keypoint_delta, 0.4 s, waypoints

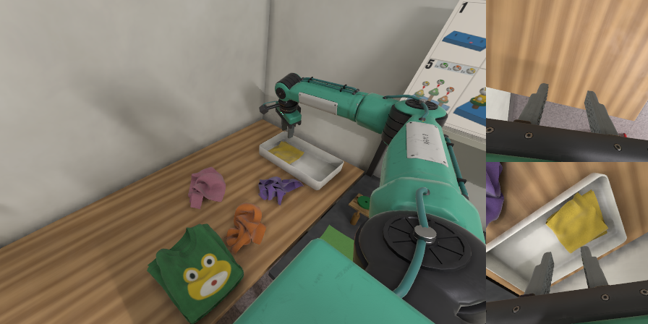R 178 503 785, 13 96 23, -38 -17 91, 37. L -585 504 68, 0 100 0, 74 0 -67, 50. Base. Head -43 40. Camera 1441, 0 65 76, 100 0 0

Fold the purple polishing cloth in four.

R555517428427503521459488516 L500500500500500500500500500 B500500500
